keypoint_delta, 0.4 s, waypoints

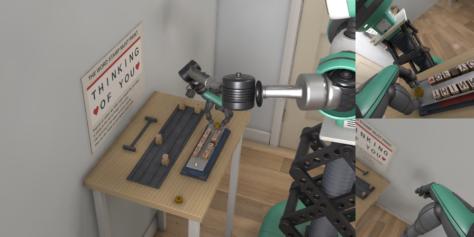R 243 661 1636, 0 100 0, -93 0 38, 96, tips 15 -12 123, 21 106 124, 4 106 125, -13 107 122, -28 104 102. L 145 1041 1361, 2 100 -1, -98 2 18, 28, tips 15 -25 124, 24 -68 125, 6 -69 125, -10 -43 57, -22 -42 51. Base. Camera 1939, 0 60 80, 100 0 0

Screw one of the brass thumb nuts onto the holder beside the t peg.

R500500500 L501499497509499460489500551t500500500i500499500m501499500r499500507l501502506 B500500500
